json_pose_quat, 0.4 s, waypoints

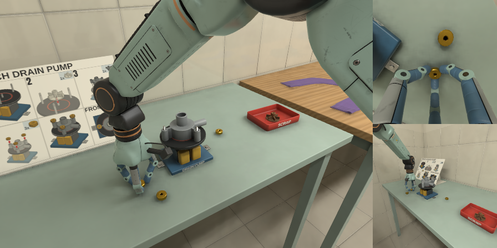R 357 412 16, -1 -1 -100, -57 82 0, 22, tips 0 -18 147, 17 10 147, -17 10 147. Camera -51 311 422, 86 -6 -51, -10 -99 -5
{"arm": {"position": [0.357, 0.412, 0.016], "rotation": [0.004, 0.300, -0.954, 0.004], "gripper": 0.022, "thumb": [0.000, -0.018, 0.147], "index": [0.017, 0.010, 0.147], "middle": [-0.017, 0.010, 0.147]}}

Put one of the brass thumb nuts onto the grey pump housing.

{"arm": {"position": [0.357, 0.412, 0.023], "rotation": [0.004, 0.313, -0.950, 0.004], "gripper": 0.004, "thumb": [0.000, -0.013, 0.144], "index": [0.006, 0.004, 0.142], "middle": [-0.006, 0.003, 0.142]}}
